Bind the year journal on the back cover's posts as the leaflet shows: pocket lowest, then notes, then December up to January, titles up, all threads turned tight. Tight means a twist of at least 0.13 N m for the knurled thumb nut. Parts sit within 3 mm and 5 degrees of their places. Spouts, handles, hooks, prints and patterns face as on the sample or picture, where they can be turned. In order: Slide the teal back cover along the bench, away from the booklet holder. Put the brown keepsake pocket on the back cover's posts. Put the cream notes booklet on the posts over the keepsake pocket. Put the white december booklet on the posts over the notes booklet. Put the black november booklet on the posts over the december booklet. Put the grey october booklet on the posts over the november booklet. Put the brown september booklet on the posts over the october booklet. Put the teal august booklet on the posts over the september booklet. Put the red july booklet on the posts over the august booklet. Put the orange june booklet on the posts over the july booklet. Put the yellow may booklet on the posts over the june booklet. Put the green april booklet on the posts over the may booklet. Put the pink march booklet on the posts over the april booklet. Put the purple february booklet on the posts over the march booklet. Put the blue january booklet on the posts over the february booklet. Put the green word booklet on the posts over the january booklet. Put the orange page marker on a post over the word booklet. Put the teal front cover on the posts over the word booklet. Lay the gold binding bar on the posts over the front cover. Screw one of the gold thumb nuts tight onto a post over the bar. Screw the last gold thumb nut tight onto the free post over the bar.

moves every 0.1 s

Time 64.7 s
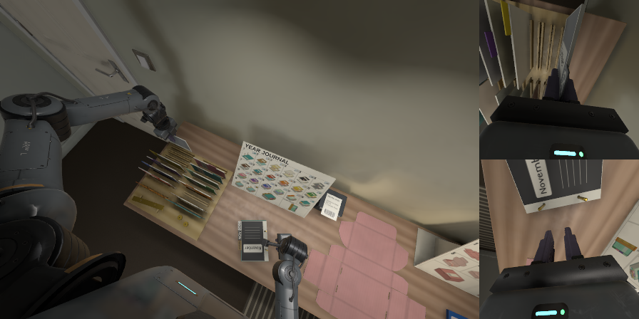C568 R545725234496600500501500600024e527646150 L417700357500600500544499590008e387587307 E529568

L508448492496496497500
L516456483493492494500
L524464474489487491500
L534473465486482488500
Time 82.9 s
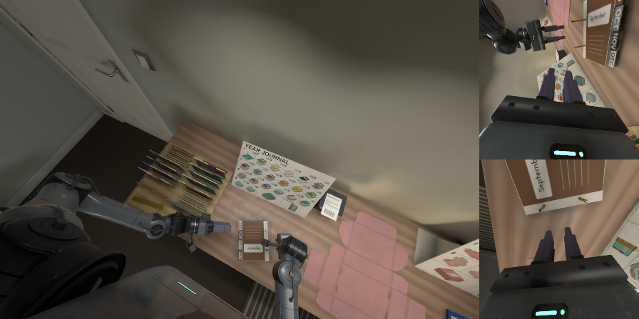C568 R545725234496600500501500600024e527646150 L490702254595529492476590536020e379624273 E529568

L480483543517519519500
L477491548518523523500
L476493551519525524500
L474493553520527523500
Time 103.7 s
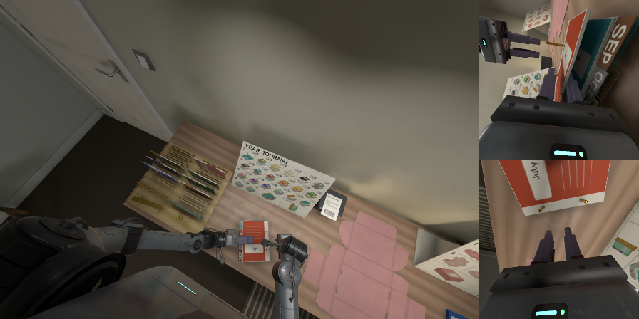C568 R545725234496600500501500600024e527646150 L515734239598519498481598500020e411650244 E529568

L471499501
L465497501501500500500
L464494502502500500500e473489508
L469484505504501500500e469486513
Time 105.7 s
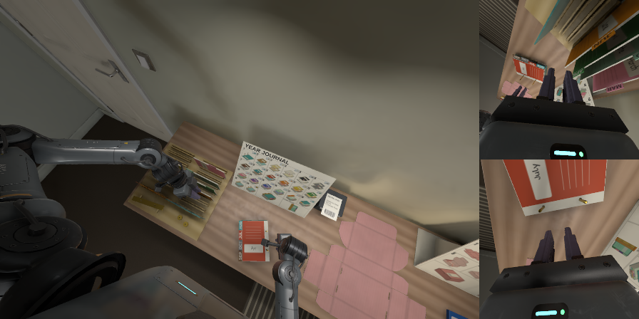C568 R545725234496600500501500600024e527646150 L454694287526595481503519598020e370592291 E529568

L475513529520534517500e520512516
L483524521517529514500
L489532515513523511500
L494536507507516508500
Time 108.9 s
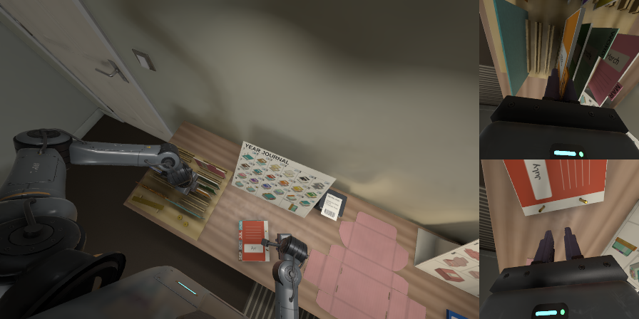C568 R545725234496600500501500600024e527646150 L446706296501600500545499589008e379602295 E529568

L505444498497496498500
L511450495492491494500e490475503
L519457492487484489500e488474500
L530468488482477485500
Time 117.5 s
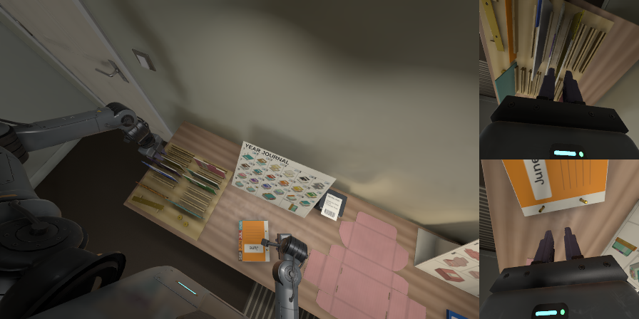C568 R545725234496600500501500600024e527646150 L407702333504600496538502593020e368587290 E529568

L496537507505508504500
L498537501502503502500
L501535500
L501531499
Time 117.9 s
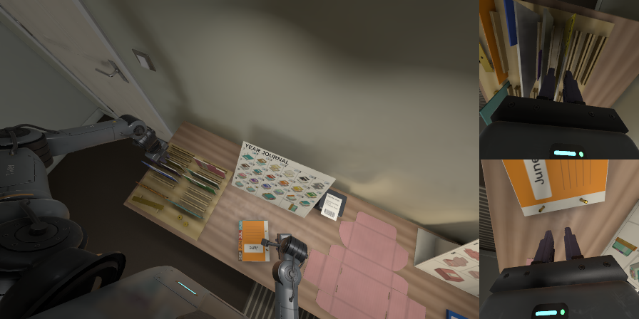C568 R545725234496600500501500600024e527646150 L406718335500600500545500589020e373597292 E529568

L501527499
L500519500
L500511500
L500505500
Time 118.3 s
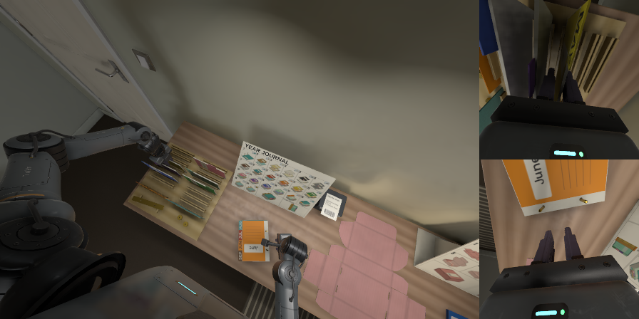C568 R545725234496600500501500600024e527646150 L406727335500600500545500589020e377603292 E529568

hold
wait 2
L500500500500500500493
hold
hold
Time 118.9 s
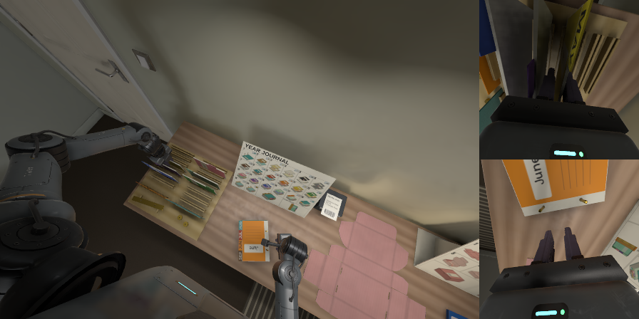C568 R545725234496600500501500600024e527646150 L406727335500600500545500589019e377603292 E529568

hold
L500500500500500500495
hold
L500500500500500500497
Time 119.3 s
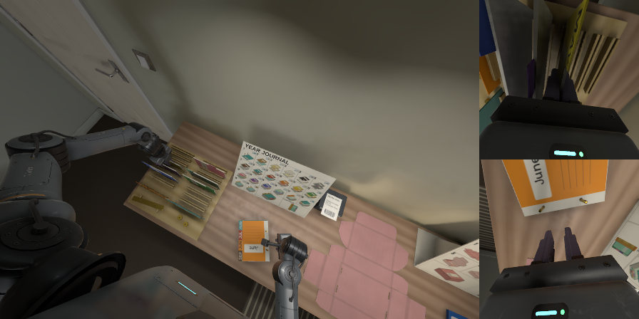C568 R545725234496600500501500600024e527646150 L406727335500600500545500589008e377603292 E529568

hold
L500496500
L500489500
L499478501
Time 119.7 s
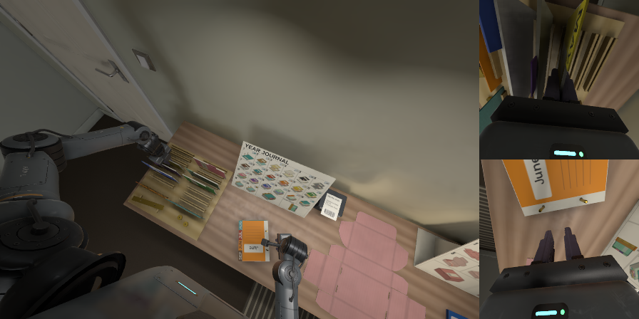C568 R545725234496600500501500600024e527646150 L406724335500600500545500589008e376602292 E529568

L500465501
L500453500
L500445500
L502443498499499499500
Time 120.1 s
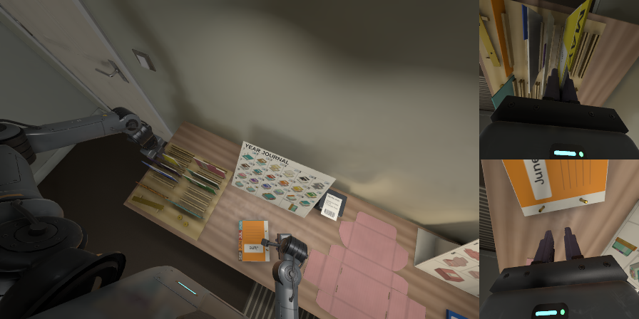C568 R545725234496600500501500600024e527646150 L406702335500600500544500590008e369589291 E529568

L507445495497497497500
L517451488493492494500
L529459481489486491500
L540469474486482488500
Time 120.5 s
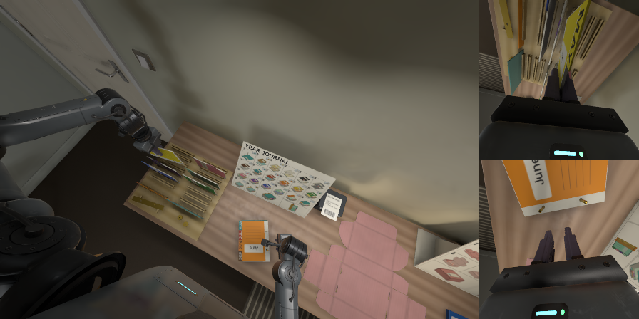C568 R545725234496600500501500600024e527646150 L415682329512599490530506595008e364578288 E529568

L548478469483480487500
L553488466482480487500
L555497465483481488500
L554504465484483489500
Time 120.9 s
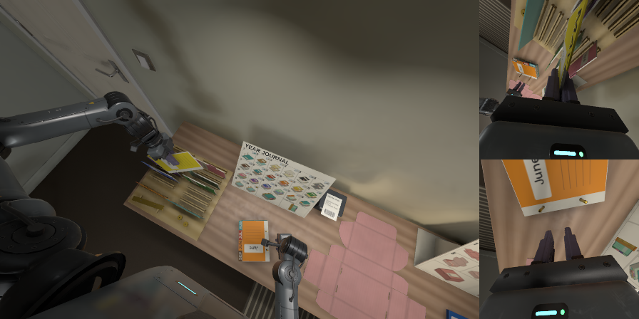C568 R545725234496600500501500600024e527647150 L438678314534590473505527596008e365580289 E529568

L554509466486485490500
L554511466487487491500
L554512466487487492500e511524505
L554512467487487492500e512525504
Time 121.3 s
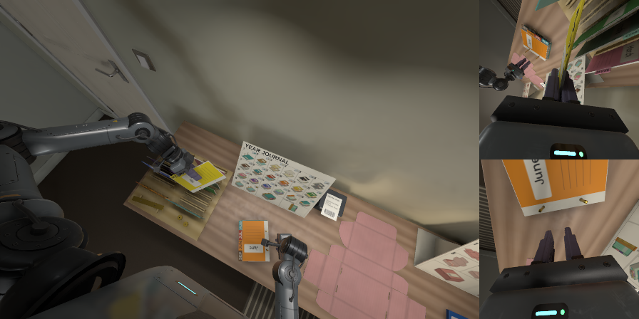C568 R545725234496600500501500600024e527646150 L462682299552578465490546588008e369589291 E529568

L553511467488488491500
L552511466487488491500
L551512467487487492500
L547514466486486492500
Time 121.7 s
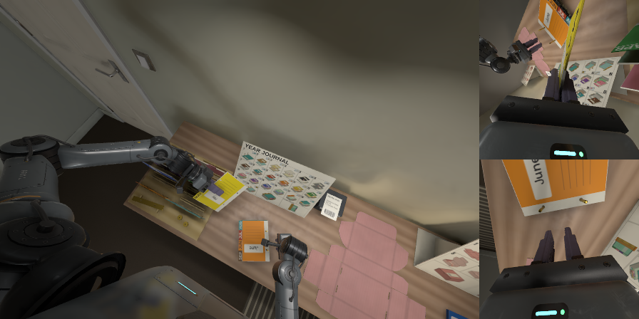C568 R545725234496600500501500600024e527647150 L485688284568563462481564574008e375603290 E529568

L541517463485484492500
L532521460484482493500
L523526457483479493500
L518529455482477492500
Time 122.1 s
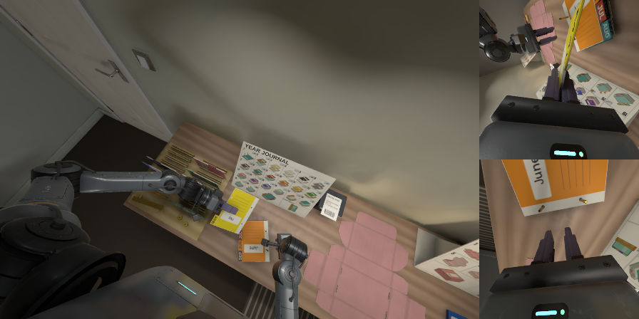C568 R545725234496600500501500600024e527647150 L498698266584546470472583548008e378619279 E529568

L514531453481477492500
L513531454482478491500e509534450
L513531456482479490500
L514530461484482490500
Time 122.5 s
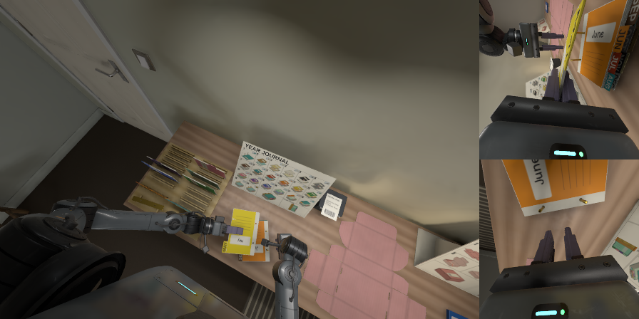C568 R545725234496600500501500600024e527647150 L504711246596526489475596513008e383634258 E529568

L516528469488486489500
L517525479492491490500
L517520489496496492500
L514515497499499493500
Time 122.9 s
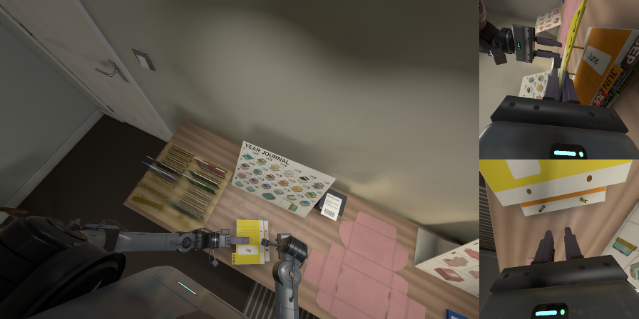C568 R545725234496600500501500600024e527646150 L512721238599511499489599500008e396645242 E529568

L510509500500500495500
L505505500
L502502500
hold
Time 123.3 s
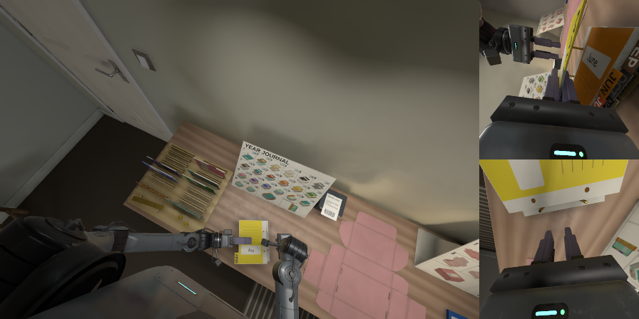C568 R545725234496600500501500600024e527646150 L514723238600508498492600500008e402647241 E529568

hold
L505500500
L510501501500499500500
L512502501
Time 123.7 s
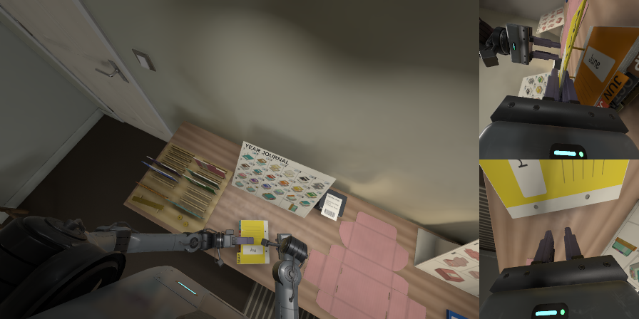C568 R545725234496600500501500600024e527646150 L517723239600508499492600500008e404648240 E529568

L509502501
L504503501
L501505500
L500506500
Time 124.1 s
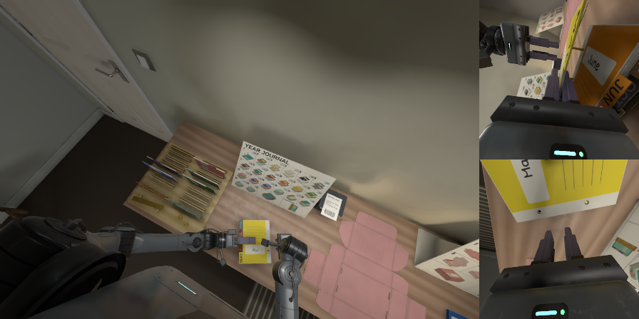C568 R545725234496600500501500600024e527646150 L518725239600508499492600500008e407649240 E529568

L500508500
L500511500500500503500
L500512500500500506500
L500513500500500507500
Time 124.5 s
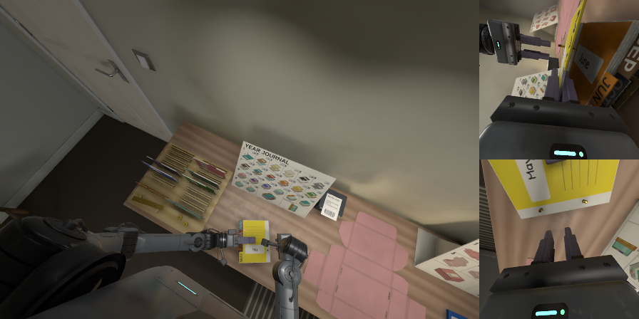C568 R545725234496600500501500600024e527646150 L518729239599514499486599500008e409650240 E529568

L501512500500500507500
L501508500
hold
hold
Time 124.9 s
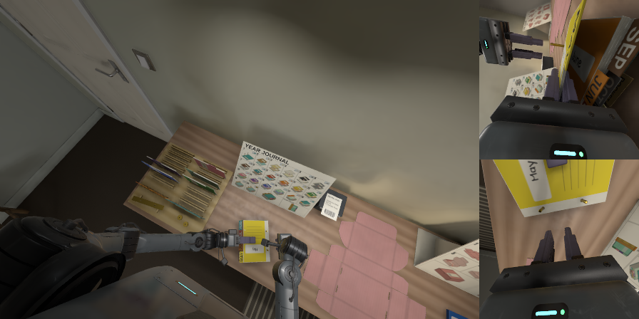C568 R545725234496600500501500600024e527646150 L519732239598519499481598500008e410650240 E529568

hold
L500500500500500500512
hold
hold
hold
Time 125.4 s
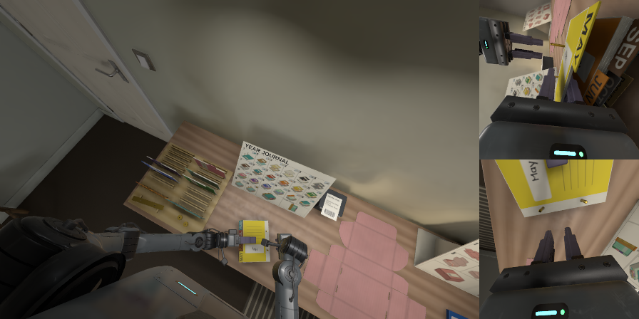C568 R545725234496600500501500600024e527646150 L519732239598519499481598500020e410650240 E529568

hold
hold
L497500500
L492500500
L483500500
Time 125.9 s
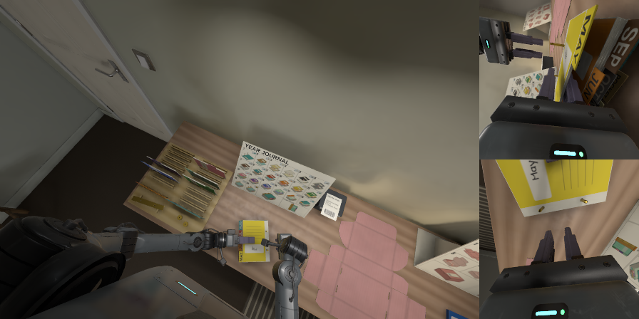C568 R545725234496600500501500600024e527646150 L516732239598519499481598500020e409649240 E529568

L474500500
L467498501
L462494502501500500500
L465485505504501500500e467485509
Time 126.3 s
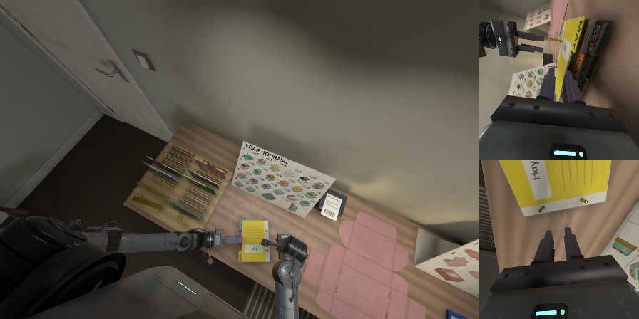C568 R545725234496600500501500600024e527646150 L501730239598519499481598502020e398646240 E529568

L472474508507502500500e464481514
L481462512510502499500e463477516
L488451515513503499500
L490450519514505501500
